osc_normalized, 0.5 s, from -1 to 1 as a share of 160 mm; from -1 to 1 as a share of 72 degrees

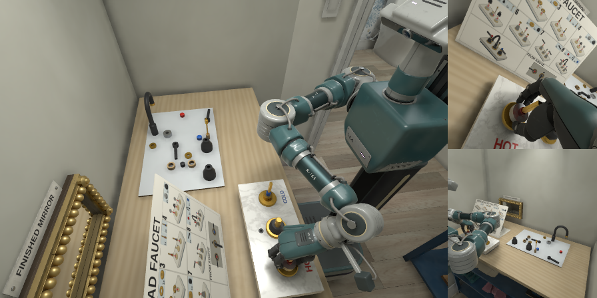R 393 291 83, 3 2 -100, 99 -14 2, 31, tips 13 22 124, 24 68 125, 6 68 125, -10 43 55, -22 42 51. Base. Camera 566 456 717, -7 -67 -74, -99 12 -2

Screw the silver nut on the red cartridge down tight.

[-0.001, -0.002, -0.006, 0.000, 0.000, 0.000, 0.18, -0.007, -0.057, 0.002, 0.000, 0.038, 0.000, 0.000, 0.042, 0.000, 0.000, 0.000, 0.000, 0.000, 0.000, 0.000, 0.000, 0.000, 0.000]
